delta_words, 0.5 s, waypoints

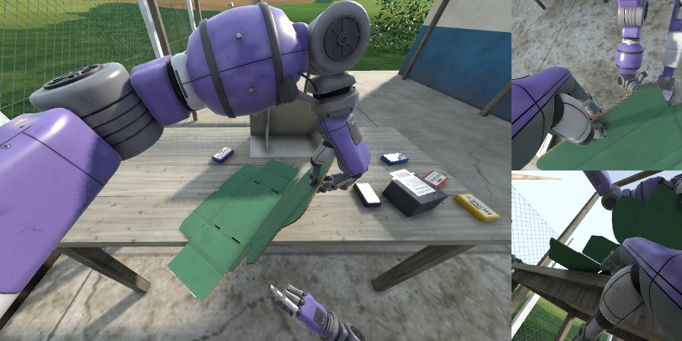R 59 610 114, -82 30 49, -26 -95 15, 72, tips 15 -12 123, 15 106 123, 6 44 74, -10 40 66. L 122 246 225, -21 96 16, -75 -26 61, 0, tips 15 -39 124, 20 -52 126, 4 -51 125, -12 -51 122. Base. Head 0 43. Camera 1292, 0 68 73, 100 0 0

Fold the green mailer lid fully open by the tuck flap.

R away 1 tipaway 0 open 1t500500500i500500501m500500501r500500500 L right 31 away 27 ccw 21t503478491i500512495m501506496r501505498 B500500500
